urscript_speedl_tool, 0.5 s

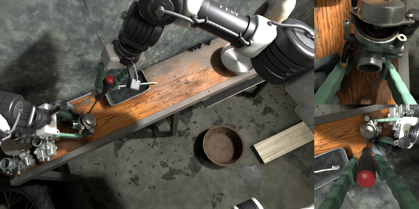R -182 569 288, -53 83 -14, -76 -55 -35, 26. L -344 778 217, 34 94 7, 21 0 -98, 42. Camera 805, -5 93 37, 100 5 0

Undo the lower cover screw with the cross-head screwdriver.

speedl(in_tool([0.000, 0.004, 0.001, 0.01, -0.01, -1.87]), a=5) # right
rq_move(254) # right
speedl(in_tool([0.000, 0.000, 0.000, 0.00, 0.00, 0.00]), a=5) # left
rq_move(186) # left
